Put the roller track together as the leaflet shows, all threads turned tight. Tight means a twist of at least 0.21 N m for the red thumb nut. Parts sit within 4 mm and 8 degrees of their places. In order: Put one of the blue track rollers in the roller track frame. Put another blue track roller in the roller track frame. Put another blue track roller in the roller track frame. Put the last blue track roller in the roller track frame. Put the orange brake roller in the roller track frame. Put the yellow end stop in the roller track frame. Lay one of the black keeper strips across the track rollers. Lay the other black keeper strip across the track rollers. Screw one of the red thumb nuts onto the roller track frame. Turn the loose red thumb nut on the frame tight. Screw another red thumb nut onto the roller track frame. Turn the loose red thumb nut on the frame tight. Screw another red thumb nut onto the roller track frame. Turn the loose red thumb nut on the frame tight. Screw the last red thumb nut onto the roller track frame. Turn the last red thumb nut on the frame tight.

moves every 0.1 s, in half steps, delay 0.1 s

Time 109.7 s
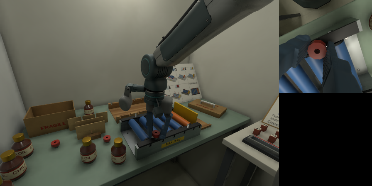C520 R516578347501600499410501544027e552468274

R502504511502622504500
R506504509502622504500
R507504507503622502500
R507504504503622502500
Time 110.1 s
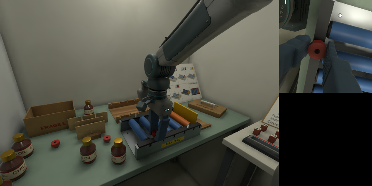C520 R518578349500600499478501598027e552468274

R509504501503622502500
R508504498502622501500
R507504497502614501500
R503504495502598501500
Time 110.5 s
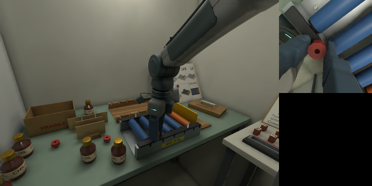C520 R521578348500600500560500580027e553468272

R501504498502562501500
hold
hold
R495504504
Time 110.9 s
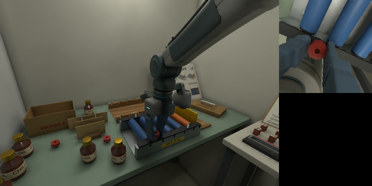C520 R522578347500600500579500562027e553468272

R495504504500504500511
hold
hold
hold
R498502499502496501500
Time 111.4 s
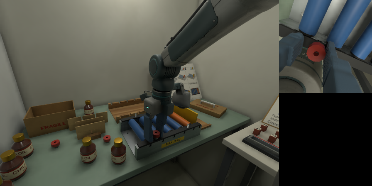C520 R521578348500600500579500561038e553468272

R498500503502464501500
R497500508500428500500
R493500507500402500500
R487500506500388500500
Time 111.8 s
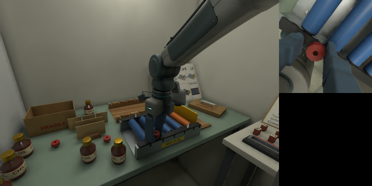C520 R521578349500600500551500586038e552468273

R483500501501382498500
R482502498501382498500
R484502495500382500500
R487502491500382500500
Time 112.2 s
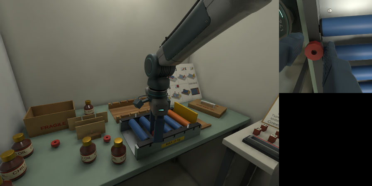C520 R517578350500600500466500594038e552468275

R487502487500382500500
R491502485500382500500
R495502482500384500500
R498500482500384500500
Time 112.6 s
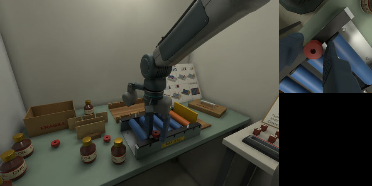C520 R514578347500600500405500531038e552468273

R500500481500382500500
R505502482498382499500
R510502485499382497500
R513502487501382498500
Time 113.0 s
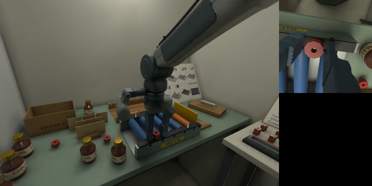C520 R515578343500600500416500446038e554468270

R515502488500382500500
R517502492498382499500
R518502495499382497500
R519502500501382498500
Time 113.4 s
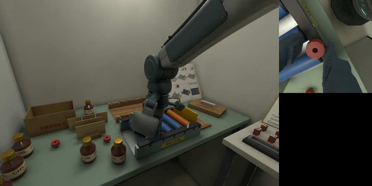C520 R518578342500600500490500400038e555468267

R518500505501382498500
R516500508499382497500
R512502510499382497500
R509502513501384498500
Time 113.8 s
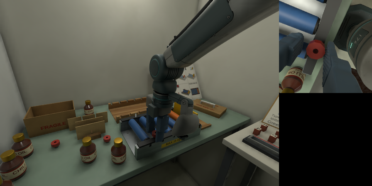C520 R522578343500600500572500430038e555468267

R504502512501394498500
R500502512501412498480
R497502508500448500500
R497502505500482500500
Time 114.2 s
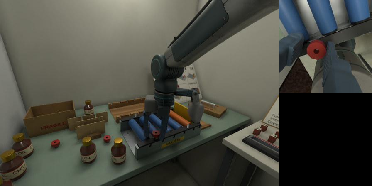C520 R523578345500600500600500495038e554468269

hold
hold
hold
R497502501502508501500
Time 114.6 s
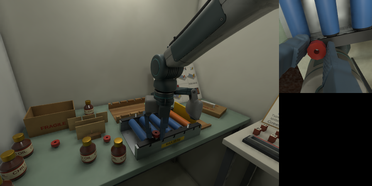C520 R522578345500600500600500499029e554468270

R498502496502540501500
R495502492502576501500
R492502490502600501500
R490502489501614503500
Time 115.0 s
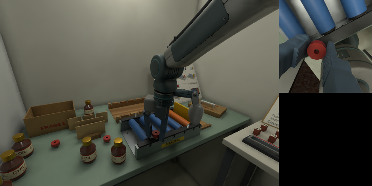C520 R522578344501600500588500453029e555468268

R487502491501620503500
R485502493501620503500
R483502496501620503500
R484502499501620503500
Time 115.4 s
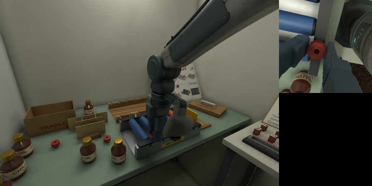C520 R519578342501600500518500402029e555468268

R482502502502620504500
R484502506502620504500
R485502509502620504500
R488502511501620503500
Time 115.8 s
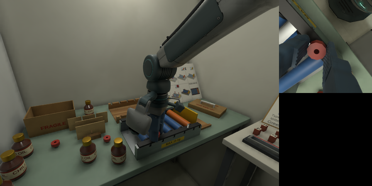C520 R517578343501600500434500425029e554468270

R490502512501620503500
R493502515501620503500
R496502514502620504500
R497502515503620502500
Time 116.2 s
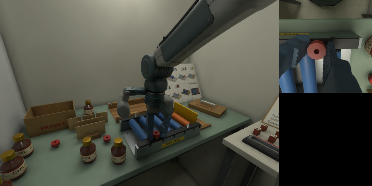C520 R515578346500600499400501504029e553468273

R503502514502620501500
R504502512501620503500
R507502512503620502500
R509502508502620501500
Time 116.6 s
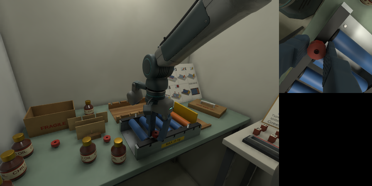C520 R517578348500600499440501580029e552468274

R511502505502622501500
R512502503502622501500
R512502500502620501500
R512502496503620499500
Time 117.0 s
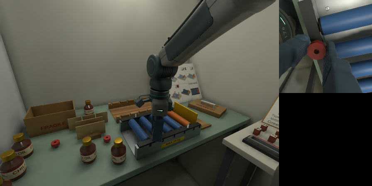C520 R520578349499600499525501597029e552468273

R509502494501610498500
R506502494500592500500
R502502497500556500500
hold
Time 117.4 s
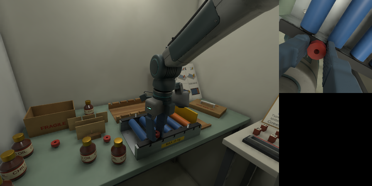C520 R522578348500600500578500562029e553468272

R497502501
hold
R497502501503502499510
hold
R497502501500502500500
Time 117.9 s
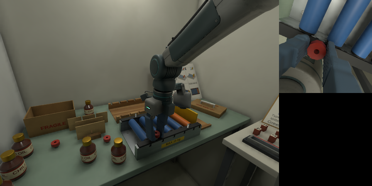C520 R522578348500600500579500561030e553468271

hold
R498502499500498500500
R499502502500480500500
R498502506500454500500
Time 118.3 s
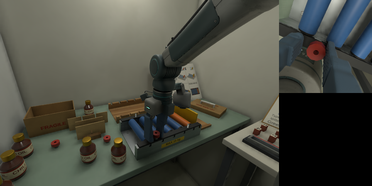C520 R522578348500600500577500564039e553468272

R495502508500420500500
R488502507501396498500
R483502504501384498500
R483500501500382500500
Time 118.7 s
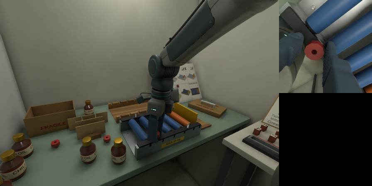C520 R520578350500600500523500597039e552468275

R483500496500382500500
R484502492500382500500
R486502489500382500500
R490502486500382500500
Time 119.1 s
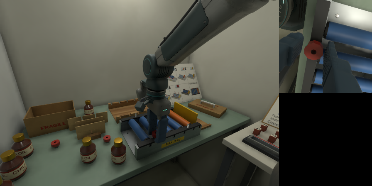C520 R516578349500600500438500579039e552468275

R492502483500382500500
R495502482500382500500
R499500483500384500500
R505500482500384500500
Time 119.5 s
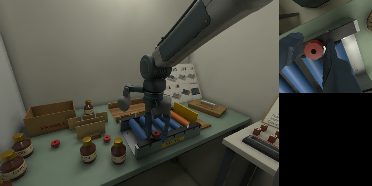C520 R514578346500600501400500501039e553468272

R507502481498382499500
R510502485498382499500
R512502489500382500500
R515502491501382498500
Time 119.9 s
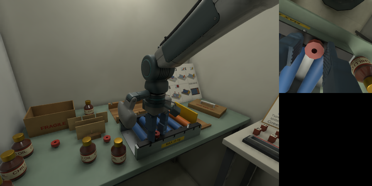C520 R516578342500600500437500423039e555468269

R519502493501382498500
R518500498499382497500
R518500502499382497500
R516502505499382497500
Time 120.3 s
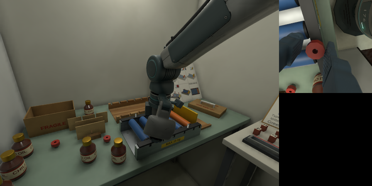C520 R520578342500600500521500402039e555468267

R516502508501382498500
R512502510500386500500
R505502510501410498500
R499502509501438498480
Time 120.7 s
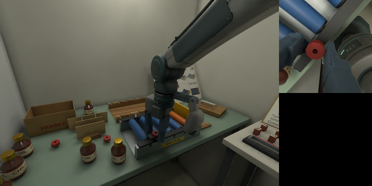C520 R522578344499600500588501452039e555468268

R498502506501466498500
hold
hold
R497502501500506500500
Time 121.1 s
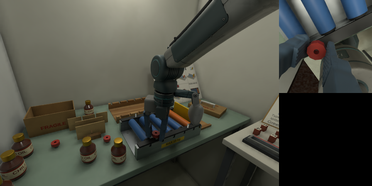C520 R522578344500600500596500473029e554468269

R497502498500524500500
R496502495502550501500
R493502493501582503500
R489502491501606503500
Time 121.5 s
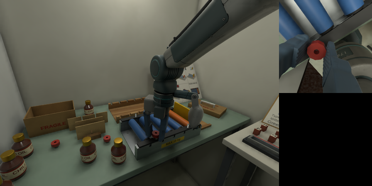C520 R522578344500600500586500449029e555468268

R487502491501618503500
R484502495501620503500
R485502497501620503500
R483502501501620503500
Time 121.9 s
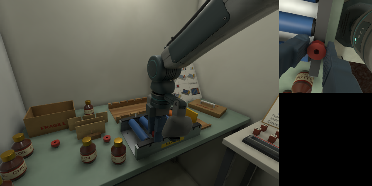C520 R519579342501600500516500401029e555468268

R483502504501620503500
R486502507502620504500
R486502510502620504500
R490502512501620503500
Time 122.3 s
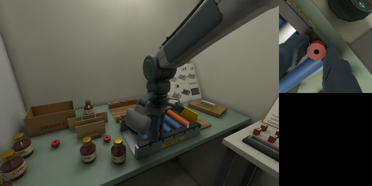C520 R516579343500600500433500426029e554468270

R491502513502620501500
R496502514502620501500
R497502515501620503500
R502502516502620501500
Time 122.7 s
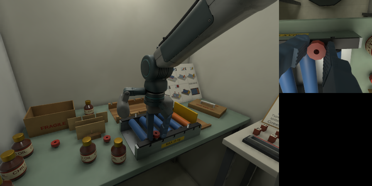C520 R515579346501600499400501506029e552468273

R506502513503620502500
R507502512503620502500
R511502509502620501500
R511502505502618501500
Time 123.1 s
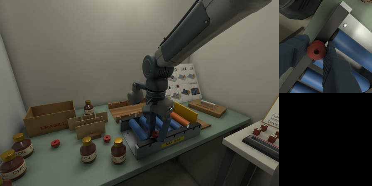C520 R517579349500600499443501582029e552468275

R512502503502618501500
R513502499502620501500
R512502496502620501500
R510502495502614501500
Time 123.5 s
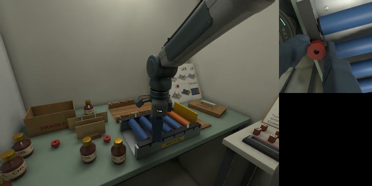C520 R520579349500600499529501596029e552468273

R509502494503592499500
R503502495501564498500
R501502498500534500500
R498502499500512500500
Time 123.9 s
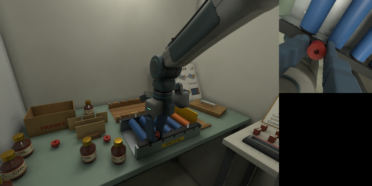C520 R522579348500600500578500562029e553468272

hold
hold
R497502501500500500510
hold
hold
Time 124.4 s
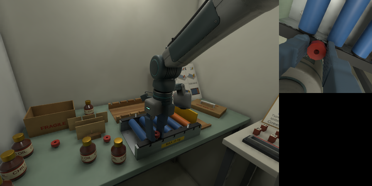C520 R522579348500600500580500560029e553468272

R498502499
R498502499500494500500
R498502503500462500500
R497502508500428500500
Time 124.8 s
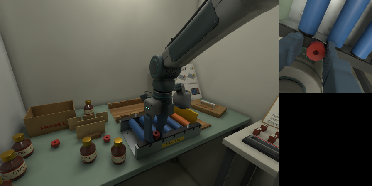C520 R521579348500600500576500564039e553468273

R492502509500402500500
R487500506501388498500
R483500501503382499500
R483502496500382500500
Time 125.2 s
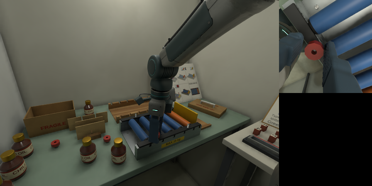C520 R519579350501600500511500599039e552468274

R484502495500382500500
R485502493500382500500
R487500487500382500500
R491500485500382500500
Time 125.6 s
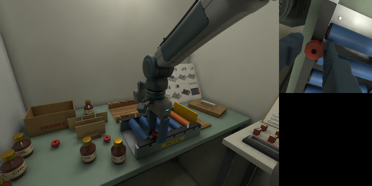C520 R516579349500600500429500570039e552468274

R495502482500382500500
R498502482500384500500
R500502481500384500500
R505502482498382499500
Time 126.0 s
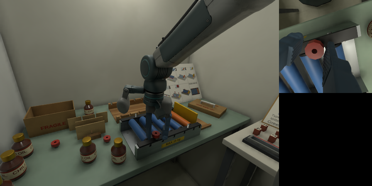C520 R514579345500600501401500489039e553468272

R508502484499382497500
R511500486500382500500
R515500488500382500500
R517502492499382497500
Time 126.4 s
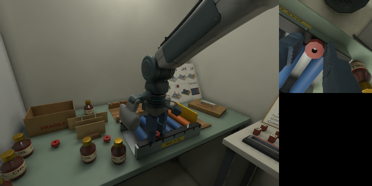C520 R516579342499600500447500415039e555468268

R518502498499382497500
R519502500500382500500
R518502502500382500500
R515502507501384498500
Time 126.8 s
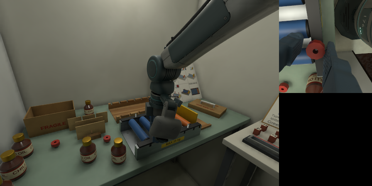C520 R520579342499600500533500406039e555468267

R510502511501396498500
R505502510501414498479
R503502507501448498500
R500500504501482498500
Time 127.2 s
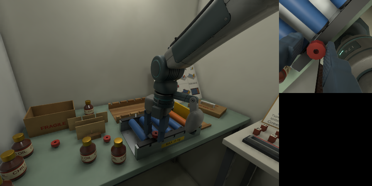C520 R522579344499600500587500451039e555468268

R499500502
hold
hold
R500500500502508501500
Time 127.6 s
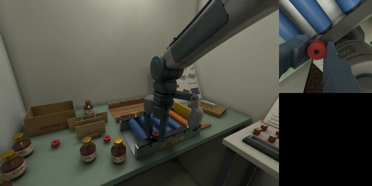C520 R522579344500600500589500454028e554468269

R497500498502538501500
R494500494502572501500
R491500492502598501500
R488500492501614503500
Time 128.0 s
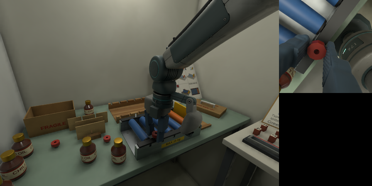C520 R521579343501600500558500418028e555468268

R486500496501618503500
R487500499501618503500
R484500502501618503500
R487500506501618503500
